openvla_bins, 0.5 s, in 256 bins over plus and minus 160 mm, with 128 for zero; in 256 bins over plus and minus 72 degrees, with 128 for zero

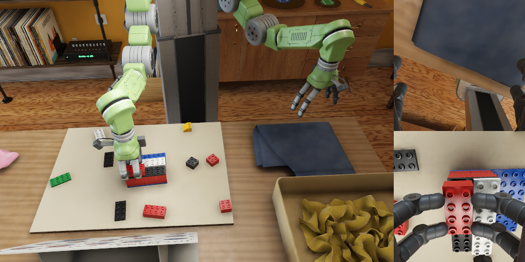R -193 118 937, 3 71 70, -11 -70 71, 26, tips 19 -22 130, 18 20 131, -18 20 131, -18 -21 131. L 403 -92 1044, 2 71 71, -90 31 -29, 126, tips 18 74 147, 18 -74 147, -18 -74 147, -18 74 147. Base. Camera 824, -2 -71 -71

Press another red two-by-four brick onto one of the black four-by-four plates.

128 132 135 128 128 128 22 128 128 128 128 128 128 128 128 128 128 128 128 128 128 128 128 128 128 255 128 128 128 128 128 128 128 128 128 128 128 128 128 128 128
